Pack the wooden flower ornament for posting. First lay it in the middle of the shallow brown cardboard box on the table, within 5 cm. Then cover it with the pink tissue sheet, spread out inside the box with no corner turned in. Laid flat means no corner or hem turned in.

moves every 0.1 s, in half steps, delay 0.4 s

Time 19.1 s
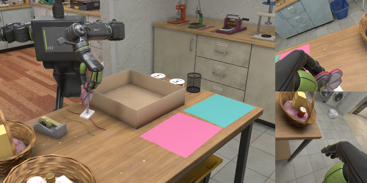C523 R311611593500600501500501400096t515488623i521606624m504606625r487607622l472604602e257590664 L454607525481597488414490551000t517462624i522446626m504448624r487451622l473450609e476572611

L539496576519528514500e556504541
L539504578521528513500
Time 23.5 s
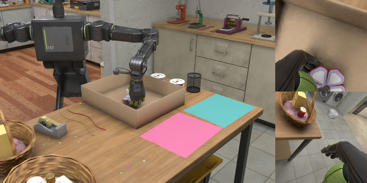C523 R312611593500600501500501400096t515488623i521606624m504606625r487607622l472604602e257590664 L493660603482569570484427567028t515475624i522431625m504433625r488434622l472432610e519592656

hold
L499496502
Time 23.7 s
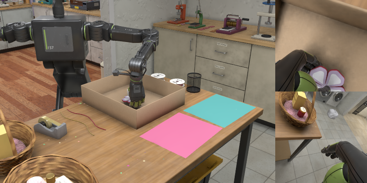C523 R312611593500600501500501400096t515488623i521606624m504606625r487607622l472604602e257590664 L493661603482569570483428567030t515476624i521430625m504431625r487431622l472428610e519592656

L497496500
hold
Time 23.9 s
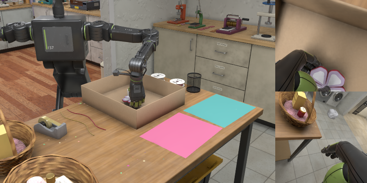C523 R312611593500600501500501400096t515488623i521606624m504606625r487607622l472604602e257590664 L493661603482569570483428567030t515476624i521430625m504431625r487430622l472428610e519592656

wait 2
L503496490488500496500
L505496476478500493500
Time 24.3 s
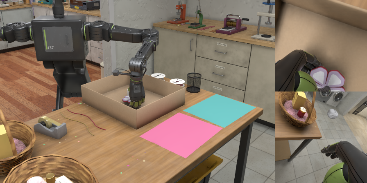C523 R312611593500600501500501400096t515488623i521606624m504606625r487607622l472604602e257590664 L493660603482569570483428567030t515476624i521430625m504431625r487430622l472428610e519592656

L507496470473500493500
L508494472473500493500t500501500i500499500m500498500r500499500l500499500
L507484473476500492500
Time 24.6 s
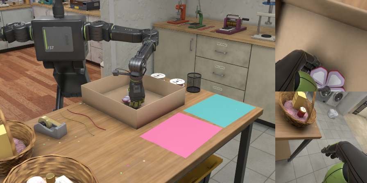C523 R312611593500600501500501400096t515488623i521606624m504606625r487607622l472604602e257590664 L493660603482569570483428567030t515476624i521430625m504431625r487430622l472428610e519592656

L509468474479498495500t500504500i500496500m500495500r500495500l500495500
L509438474485496497500
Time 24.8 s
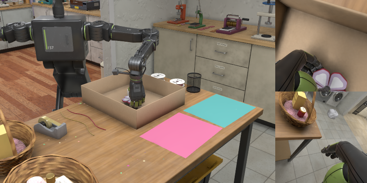C523 R312611593500600501500501400096t515488623i521606624m504606625r487607622l472604602e257590664 L494660600484575564482434573030t515476624i521430625m504431625r487430622l472428610e520592657

L512410477492496497500t500506500i500494500m500494500r500494500l500494500
L511398478495496496500t500505500i500495500m500495500r500495500l500495500
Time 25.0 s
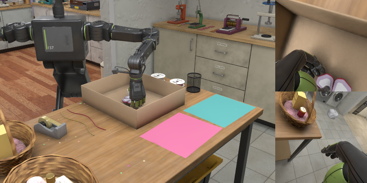C523 R312611593500600501500501400096t515488623i521606624m504606625r487607622l472604602e257590664 L495660596486581556480442579031t515476624i521430625m504431625r487430622l472428610e520592659

L514398478495494496500t500506500i500495500m500495500r500495500l500495500
Re498500499 L521408475497494498500t500506500i500495500m500495500r500494500l500495500e495478484
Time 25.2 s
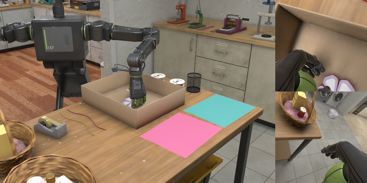C523 R312611593500600501500501400096t515488623i521606624m504606625r487607622l472604602e257590664 L496657593487586550478449583033t515477624i521429625m504429625r487429622l472426610e521591660

L530422472495494496500t500506500i500495500m500495500l500495500
L548444471489488495500t500507500i500493500m500493500r500493500l501496500
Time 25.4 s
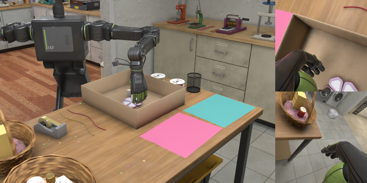C523 R312611593500600501500501400096t515488623i521606624m504606625r487607622l472604602e257590664 L497648590487588547476452584039t515480624i521426625m504425625r487425622l472423610e521590660

L564466470485482494500i500495500m500496500r500496500l500496500
L579486466482478491500t500508500i500492500m500493500r500492500l501496499
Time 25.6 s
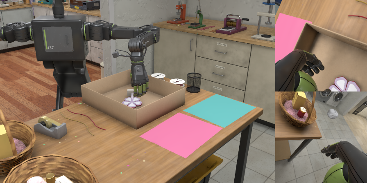C523 R311611593500600501500501400096t515488623i521606624m504606625r487607622l472604602e257590664 L499637587487589544474454585046t515483624i521422625m504422625r487422622l472419610e520588659

L588500465480478490500t500504500i500496500m500496500r500496500l500495499
L593506464480478490500t500509500i500492500m500491500r500491500l500493497
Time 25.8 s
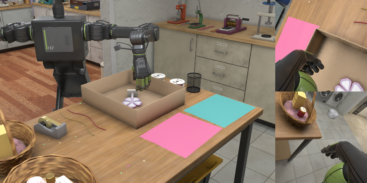C523 R311611593500600501500501400096t515488623i521606624m504606625r487607622l472604602e257591664 L502629584487590543472456585053t515487624i521419625m504419625r487418622l472416610e520585657

L593506464480478490500t500504500i500496500m500495500r501496500l499493498
L592506463478478489500t500509500i500491500m500491500r501491500l499490496
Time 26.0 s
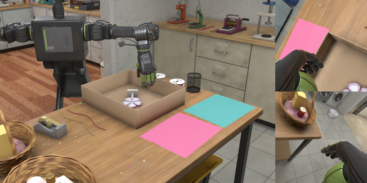C523 R311611593500600501500501400096t515488623i521606624m504606625r487607622l472604602e257590664 L508625581486592537465461585061t515491624i521415625m504415625r487415622l473413610e520585657

L592510463478478489500t500505500i500496500m500496500r500496500l499494498
L586520464481480489500t500509500i500495501m500492500r500491500l500493496
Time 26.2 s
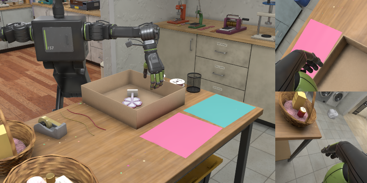C523 R312611593500600501500501400096t515488623i521606624m504606625r487607622l472604602e257590664 L518625576487595529457468584068t515495624i521411625m504412625r487411622l473412610e520585657

L579534466483480490500t500505500i500496500r500495500l500496498e491506478
L569550466483484493500t500506499i500494499m500493500r500494500l500495497e492510474
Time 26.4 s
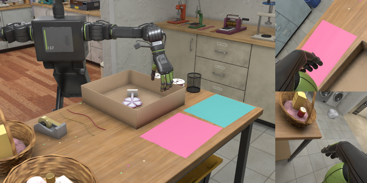C523 R312611593500600501500501400096t515488623i521606624m504606625r487607622l472604602e257590664 L528626572488597521449476582076t515499624i521407625m504407625r487407622l473408608e520586657

L564564467486486492500t500504499i500494498m500494500r500495499e486518468
L559574467488486493500i500494498l500498499e480526456
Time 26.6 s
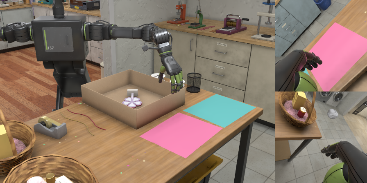C523 R312611593500600501500501400096t515488623i521606624m504606625r487607622l472604602e257590664 L538627568490599513441484579085t515503624i521403625m504403625r488403622l472402606e519586655

L554572470488488493500
L532544484492492494500r500499500
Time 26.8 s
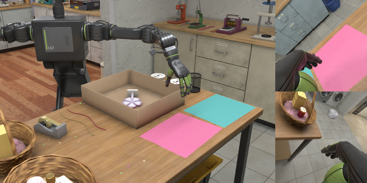C523 R312611593500600501500501400096t515488623i521606624m504606625r487607622l472604602e257590664 L547631563492600506435490576093t515508624i521400626m504399625r488398622l472400604e518587653

L509514494
hold
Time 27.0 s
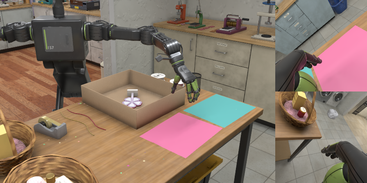C523 R312611593500600501500501400096t515488623i521606624m504606625r487607622l472604602e257590664 L555638560494600501431495572096t515510624i521399626m504396626r488396622l473399604e517589649

hold
hold
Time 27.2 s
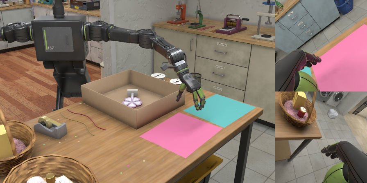C523 R312611593500600501500501400096t515488623i521606624m504606625r487607622l472604602e257591664 L561646556496600497428499569096t515512623i521397625m504394626r487394621l472397603e514592644

L499498502
L500514503
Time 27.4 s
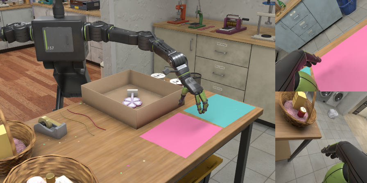C523 R312611593500600501500501400096t515488623i521606624m504606625r487607622l472604602e257590664 L563648555497600496427501568096t515512623i521397625m504394626r487393621l472396602e513593643

L502542504499498502500
L502564507
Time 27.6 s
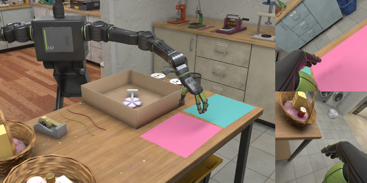C523 R312611593500600501500501400096t515488623i521606624m504606625r487607622l472604602e257590664 L562648555498600495427501568096t515512623i521397625m504394626r487393621l472396602e513593643

L502568507500496500500
L501556506
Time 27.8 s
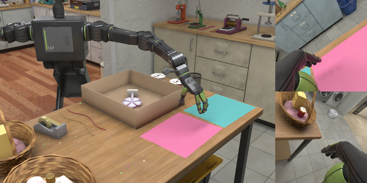C523 R312611593500600501500501400096t515488623i521606624m504606625r487607622l472604602e257590664 L562648555498600495427502568096t515512623i521397625m504394626r487393621l472396602e513593643

L500538503
L499524502
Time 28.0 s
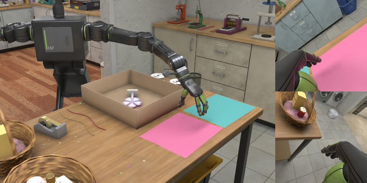C523 R312611593500600501500501400096t515488623i521606624m504606625r487607622l472604602e257590664 L563652555497600495427501568096t515512623i521397625m504394626r487393621l472396602e513595642

L498520503
L498516503
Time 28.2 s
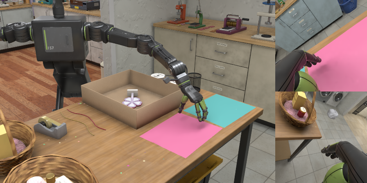C523 R312611593500600501500501400096t515488623i521606624m504606625r487607622l472604602e257590664 L563660556497600495426501567096t515512623i521397625m504394626r487393621l472396602e512598641

L498510503
hold
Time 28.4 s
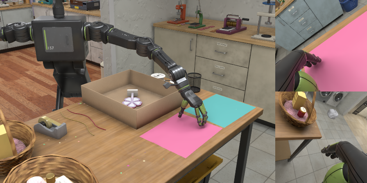C523 R312611593500600501500501400096t515488623i521606624m504606625r487607622l472604602e257590664 L564665556498600495425501567096t515512623i521397625m504394626r487393621l472396602e511601640

hold
Lt500495501i500504500m500507500r500507500l500504502
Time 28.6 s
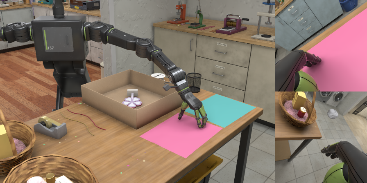C523 R312611593500600501500501400096t515488623i521606624m504606625r487607622l472604602e257590664 L563666556497600495425501567096t515512623i521397625m504393625r487393621l472396602e510602639

Lt500489501i500511500m500513500r500513500l500509505
Lr500512500
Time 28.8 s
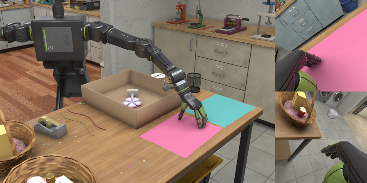C523 R311611593500600501500501400096t515488623i521606624m504606625r487607622l472604602e257590664 L563667556499600494425503566096t515512623i521397625m504393625r487393621l472396602e510602639

Li500507499m500513501r500505500l500506503
Lt500492501m500507501r500504500
Lt500494501i500501500m500507501l500503501
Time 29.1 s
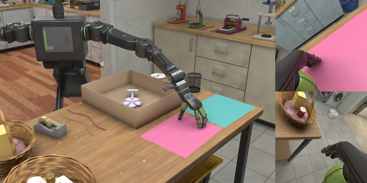C523 R311611593500600501500501400096t515488623i521606624m504606625r487607622l472604602e257590664 L564667556499600494425503566096t515512623i521398625m504394625r488395621l472397603e510602639

Lt501490501i500504500m500503501r500506500l501505502
Lt501473500i500513500m500508501
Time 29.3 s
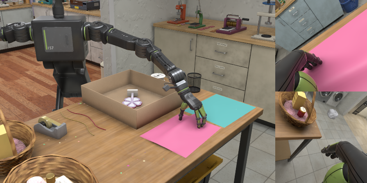C523 R311611593500600501500501400096t515488623i521606624m504606625r487607622l472604602e257590664 L564667556498600494425503566088t515506624i521406626m504401624r488404621l472403606e510602639

Lt502459496i499520499m500512500
Lt502462495i499517499m500513500r500503500l500503501
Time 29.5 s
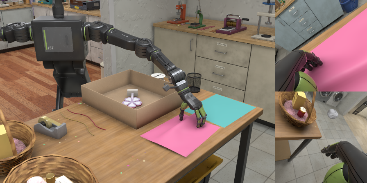C523 R311611593500600501500501400096t515488623i521606624m504606625r487607622l472604602e257590664 L564667556498600494425503566083t515503624i521408625m504403624r488405621l472405607e510602639

Lt502476495i500513498m500513499r500510500l500509500
Lt500495499i500509499m500514500r500517500l500516500
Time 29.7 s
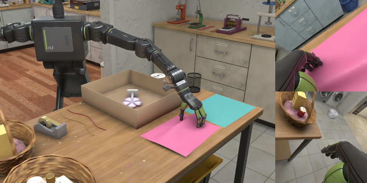C523 R311611593500600501500501400096t515488623i521606624m504606625r487607622l472604602e257590664 L564667556498600494425503566081t515502624i521408625m504404625r488408621l472407608e510602639

Lt500504501r500516500l500515499
Lt499507502i500503500m500508501r500511500l500510499
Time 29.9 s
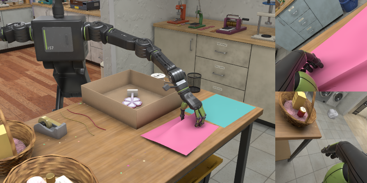C523 R311611593500600501500501400096t515488623i521606624m504606625r487607622l472604602e257590664 L563666556498600495425502566056t515486625i521420625m504409625r488411621l473410609e510602639

Lt500507502i500500501
L498506503t500508502i500497501r500501500l499500500
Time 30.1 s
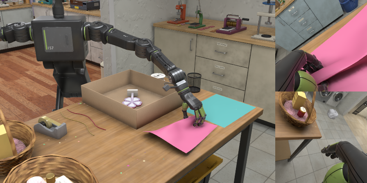C523 R311611593500600501500501400096t515488623i521606624m504606625r487607622l472604602e257590664 L564667556498600494425502566027t516464621i520428625m504415624r488414621l473413610e510602639

L498504503t499503502i500501501m500499501r500505500l500505500
Li500503501
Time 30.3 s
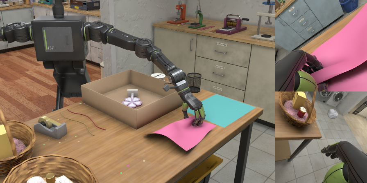C523 R311611593500600501500501400096t515488623i521606624m504606625r487607622l472604602e257590664 L564667556498600494425503566023t516464621i521432624m504420624r488424622l473423609e510602639

Lr500505500
L498504503t500499501i501505500r500505500l500504500
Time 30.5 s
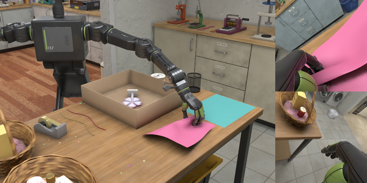C523 R311611593500600501500501400096t515488623i521606624m504606625r487607622l472604602e257590664 L564667556499600494425503566025t516468622i521434624m504423624r488431622l473429609e510602639

L498504503i501507499r500505500l500504500
Lt500497500i500508499r500505500l500504500
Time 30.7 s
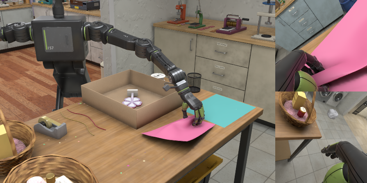C523 R311611593500600501500501400096t515488623i521606624m504606625r487607622l472604602e257590664 L564667556498600495425502567028t515472623i520432625m504424625r488431622l472429609e510602639

Lt500501500i500507499r500505500l500505500
Lt499499500i500503499m500501500r500497500l500499500
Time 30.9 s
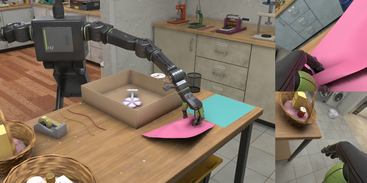C523 R311611593500600501500501400096t515488623i521606624m504606625r487607622l472604602e257590664 L564667556498600495425502566028t515471624i520434626m504423625r488435622l473433609e510602639

Lt500493498i500505498m500502499
Lt500487497i499507498m500503500
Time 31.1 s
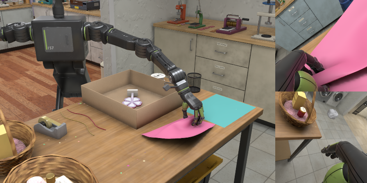C523 R311611593500600501500501400096t515488623i521606624m504606625r487607622l472604602e257590664 L564667556498600495425502566027t515471624i521436626m504423625r488438622l472434609e510602639

Lt500485496i499508497m500504499
hold
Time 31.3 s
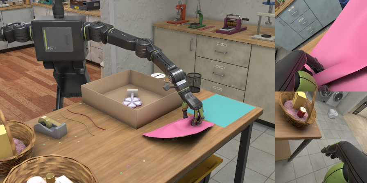C523 R311611593500600501500501400096t515488623i521606624m504606625r487607622l472604602e257590664 L564666556498600495425502567026t516472624i521437626m504423625r488440622l472435609e510602639

Li500509498l501502500
L499502504m500501500l501502500
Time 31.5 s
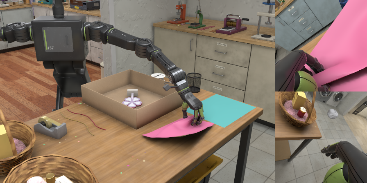C523 R311611593500600501500501400096t515488623i521606624m504606625r487607622l472604602e257590664 L564666556498600495425502566027t516472624i521438626m504423625r488440622l472436609e510602639

hold
L498500503t500492498r500500501
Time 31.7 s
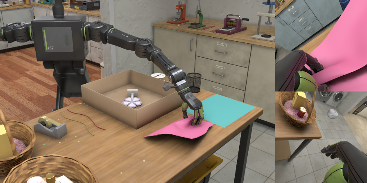C523 R311611593500600501500501400096t515488623i521606624m504606625r487607622l472604602e257590664 L563667556498600495425502566021t516468623i521438625m504426625r488438621l472433609e510602639

Lm500501500r500501500l500502500
Lt500492498i499508497
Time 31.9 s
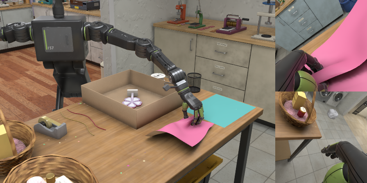C523 R311611593500600501500501400096t515488623i521606624m504606625r487607622l472604602e257590664 L563667556498600495425502566017t516465623i521438625m504427624r488438621l472433609e510602639

L499500502t500492498l501503500
Li500509497
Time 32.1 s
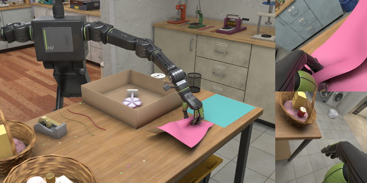C523 R311611593500600501500501400096t515488623i521606624m504606625r487607622l472604602e257590664 L564667556498600495425502566016t516464622i521439626m504428624r488437622l472433609e510602639

L498494503
L498478503
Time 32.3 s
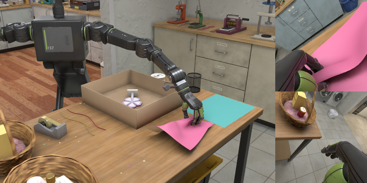C523 R312611593500600501500501400096t515488623i521606624m504606625r487607622l472604602e257590664 L564666556498600495425502566015t516464622i521440626m504428624r488438622l472434609e510602639

L500458503t499491497m500501500
L499440504r500501500
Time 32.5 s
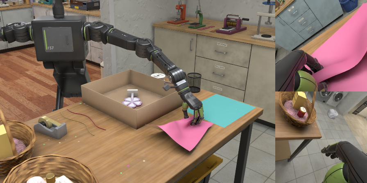C523 R312611593500600501500501400096t515488623i521606624m504606625r487607622l472604602e257590664 L564666556498600495425502566014t516464623i521440625m504428624r488438621l472434609e510602639

L494428505
L491410508e518458526
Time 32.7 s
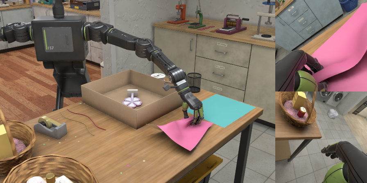C523 R312611593500600501500501400096t515488623i521606624m504606625r487607622l472604602e257590664 L563666556498600495425502567014t517464623i521441625m504428624r488438621l472435610e510602639

L488396509e517454525
L487390511
